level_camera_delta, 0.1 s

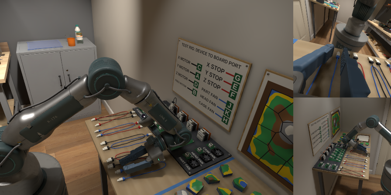R -62 589 528, -88 35 -33, -37 -4 93, 24. Base. Camera 628, 2 49 87, 100 -5 0

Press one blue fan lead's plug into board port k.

R504502505498499499499 B500500500
